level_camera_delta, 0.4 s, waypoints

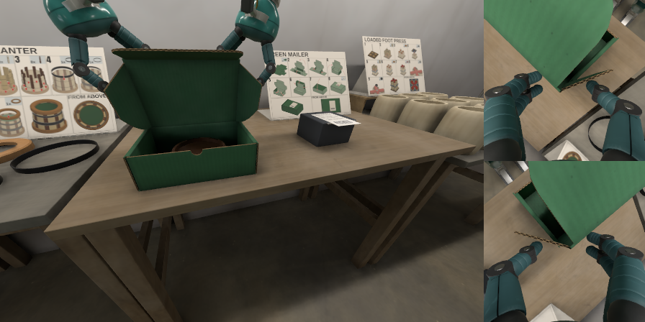R -5 35 417, -33 94 -9, -90 -28 33, 67, tips 0 -42 146, 12 41 147, -12 41 147. L -221 36 360, 33 94 9, -58 28 -77, 67, tips 0 42 146, 12 -41 147, -12 -42 147. Base. Head -15 31. Camera 995, 0 52 86, 100 0 0

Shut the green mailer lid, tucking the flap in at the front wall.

R489505490494517498501t500500500i500500500 L513504498496490498501t500501500m500500500 B500500500 E501500
